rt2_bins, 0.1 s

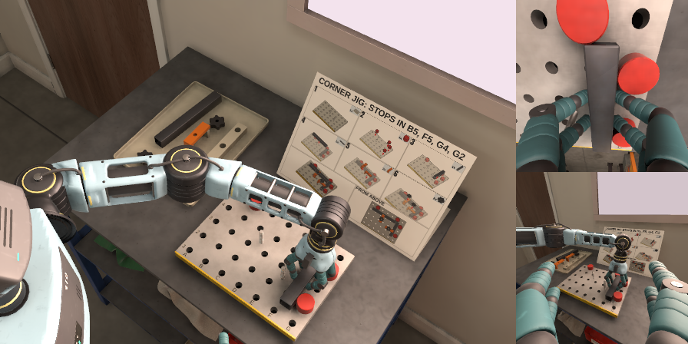R 438 -130 321, 31 94 -15, 95 -32 -2, 112, tips 19 -66 131, 19 66 131, -19 66 131, -19 -66 131. L 582 112 54, -16 -7 -98, 69 -72 -6, 23, tips 18 20 130, 19 -20 131, -19 -20 131, -19 20 130. Base. Camera 382 -401 1192, 10 58 -81, 99 -16 0

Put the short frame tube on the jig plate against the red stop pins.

0 128 128 128 128 128 128 0 128 128 128 128 128 128 128 128 128 128 128 128 128 127 129 128 128 128 230 128 133 130 128 120 130 128 120 130 128 136 130 128 128 128
